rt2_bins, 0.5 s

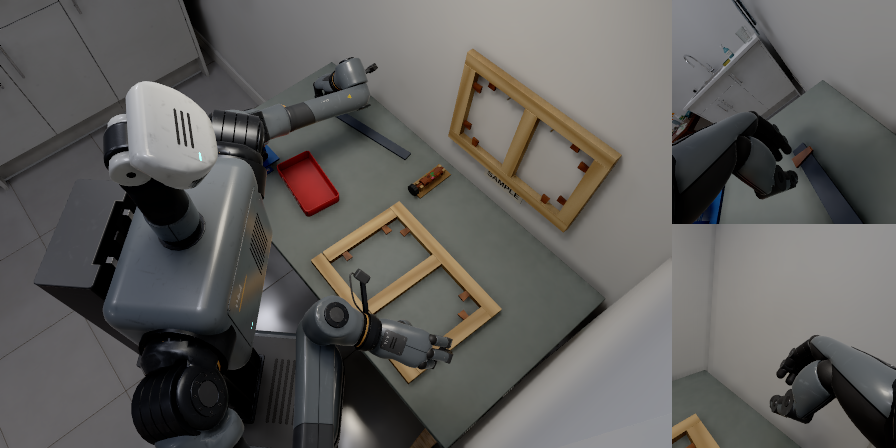R 445 -38 293, 52 25 -82, 80 -47 37, 25, tips 17 26 123, 25 67 124, 6 68 124, -13 40 67. L 161 756 64, -1 -2 -100, 76 -65 1, 24, tips 17 -27 123, 25 -68 125, 6 -67 124, -13 -40 66. Base. Camera 333 -320 1226, -9 48 -87, 99 10 -5

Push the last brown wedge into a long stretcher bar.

0 128 128 128 128 128 128 188 128 128 128 128 128 128 128 128 128 128 128 128 124 139 119 128 128 135 189 128 128 128 128 128 128 128 128 128 128 128 128 128 128 128
